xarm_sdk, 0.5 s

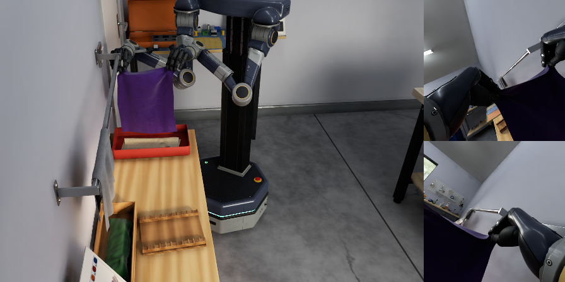R 611 -194 347, 75 44 -50, 47 18 87, 0, tips 13 41 125, 21 49 125, 3 50 126, -13 47 122, -28 49 109. L 498 -40 347, 87 6 -49, -48 -12 -87, 0, tips 15 -42 125, 23 -52 126, 4 -50 125, -13 -47 122, -28 -49 110. Base. Camera 1876 910 1057, -74 -40 -54, -48 88 1
right.set_servo_cartesian([610.7, -193.7, 346.7, 119.8, -4.2, 118.2])
right.set_gripper_position(0)
right.move_thumb(12.9, 40.8, 125.2)
right.move_index(20.6, 48.7, 125.1)
right.move_middle(3.2, 50.0, 126.0)
right.move_ring(-12.6, 46.9, 121.8)
right.move_little(-28.1, 49.0, 109.1)
left.set_servo_cartesian([497.8, -39.9, 347.3, -119.4, -4.1, -83.7])
left.set_gripper_position(0)
left.move_thumb(15.5, -41.9, 124.6)
left.move_index(22.8, -51.7, 126.1)
left.move_middle(4.5, -49.7, 125.4)
left.move_ring(-12.5, -47.3, 121.8)
left.move_little(-28.0, -49.2, 109.6)
base.move(0.0, 0.0, 0.0)

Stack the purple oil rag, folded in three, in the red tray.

right.set_servo_cartesian([624.6, -184.6, 313.9, 119.8, -4.2, 118.2])
right.move_thumb(16.3, 58.1, 119.3)
right.move_index(20.5, 39.5, 121.9)
right.move_middle(4.0, 45.1, 123.6)
right.move_ring(-12.5, 47.4, 121.7)
right.move_little(-27.9, 49.9, 109.0)
left.set_servo_cartesian([509.3, -32.6, 314.1, -119.4, -4.2, -83.6])
left.move_thumb(16.6, -57.3, 118.9)
left.move_index(20.5, -41.4, 122.3)
left.move_middle(4.7, -44.7, 123.0)
